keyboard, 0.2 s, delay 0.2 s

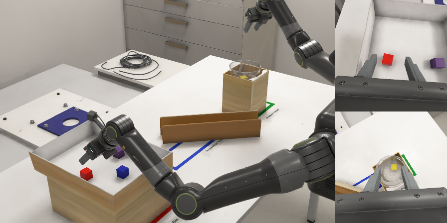R 352 695 2024, -24 84 49, 90 0 44, 43. L -267 862 1294, -54 73 42, 61 0 79, 59. Camera 1111, -1 48 88, 100 2 0

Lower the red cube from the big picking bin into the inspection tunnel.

R> a1 r1 w1
